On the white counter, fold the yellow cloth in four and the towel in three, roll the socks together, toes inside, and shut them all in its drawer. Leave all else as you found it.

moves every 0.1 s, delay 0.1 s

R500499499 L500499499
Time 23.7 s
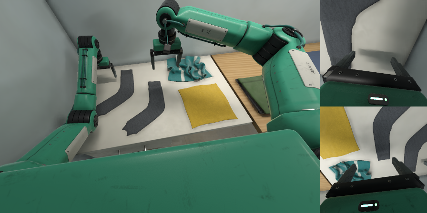C558 R508599371500600500401500485110e595556341 L414636390500600499401500485110e418617304

R500498499 L500497499
R500494499e498496501 L500494499e500493502
R500489499e498490501 L500489499e500487501
R500484498e498485501 L500484499e501482501
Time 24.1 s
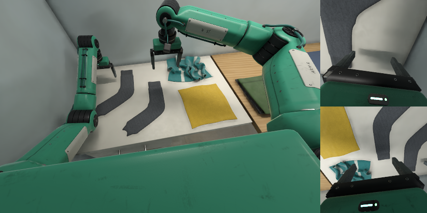C558 R508599371500600500401500485110e595557341 L414635390500600499401500485110e418617304

R500480498e498482501 L500479498e501479502
R500476499e498479501 L501475499e500477502
R500473499e498478501 L500473499e500476503
R500476499e498479501 L500476499e500477503
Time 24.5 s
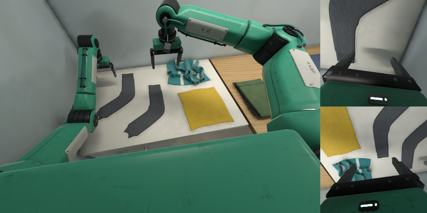C558 R508598371500600500401500485110e595557341 L414634390500600499401500485110e418617304

R500479499e498482501 L500479499e500478502
R500479499e498482501 L500480499e500478502
R500480498e498481501 L500480499e501478501
R500480498e499481500 L500480498e501478501
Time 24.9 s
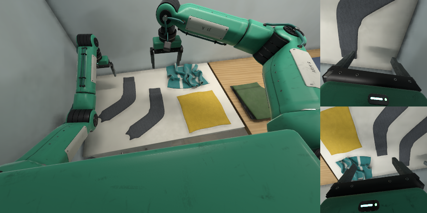C558 R508597371500600500401500485110e595556341 L414634390500600499401500485110e418617304

R500478499e498480501 L500478499e500477502
R500479499e498481501 L500478499e500478502
R500481499e498482501 L500480499e500479502
R500481499e499482500 L500481499e501479501
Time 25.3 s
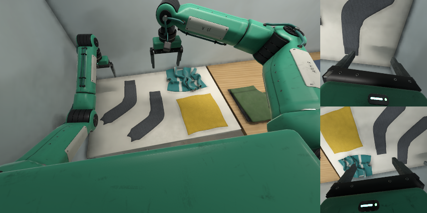C558 R508597371500600500401500485110e595556341 L414634390500600499401500485110e418617304

R500479499e499481500 L500480499e501478501
R500478498e498480501 L501478498e500477502
R500479498e498481501 L501478498e500477502
R500479499e498480501 L500478499e500477502
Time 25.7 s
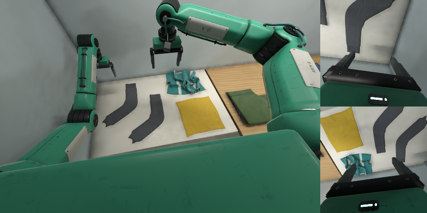C558 R508597371500600500401500485110e595557341 L414634390500600499401500485110e418617304

R500480499e498481501 L500480499e500478502
R500479499e498482501 L500480499e500478502
R500479499e498481501 L500479499e501478502
R500480498e498481501 L500479499e501478502
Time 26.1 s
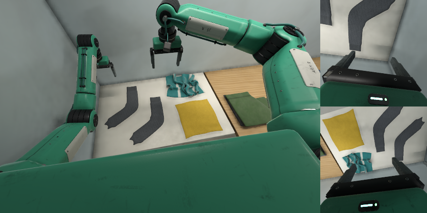C558 R508597371500600500401500485110e595557341 L414634390500600499401500485110e418617304

R500480498e499481500 L500479498e500478502
R500481499e499482500 L500481498e500478501
R500484499e499484500 L500485499e501479500
R500489499e498488500 L500489499e501484501
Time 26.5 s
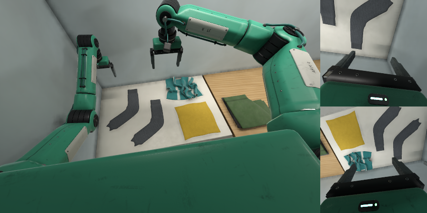C558 R508598371500600500401500485110e595557341 L414635390500600499401500485110e418617304

R500495499 L500494499
R500498499
hold
hold
